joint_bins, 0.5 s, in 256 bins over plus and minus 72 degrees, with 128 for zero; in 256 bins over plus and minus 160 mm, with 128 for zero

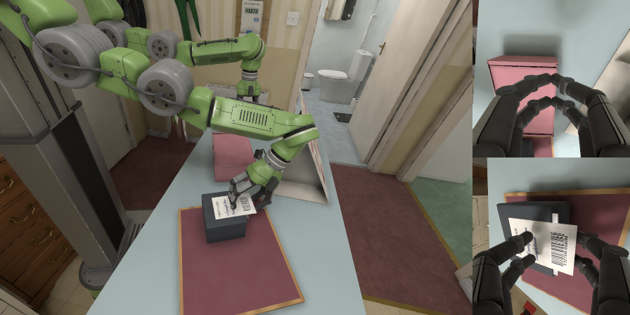R joints 8 34 27 20 45 -138 37, 514 -294 90, -47 -6 -88, 87 11 -47, 47, tips 19 -32 147, 18 32 147, -18 32 147, -18 -32 146. L joints -11 7 65 28 43 -124 -124, 573 103 165, 0 0 -100, 100 3 0, 0, tips 19 6 146, 18 -7 146, -18 -6 145, -18 7 146. Torso joints 798. Base. Camera 428 -687 553, 12 79 -61, 99 -10 6

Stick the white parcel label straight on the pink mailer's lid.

128 131 125 127 127 129 128 73 128 132 129 128 125 128 128 125 128 128 131 128 128 128 128 128 128 128 128 0 128 128 128 128 128 128 128 128 128 128 128 128 128 128 128 128
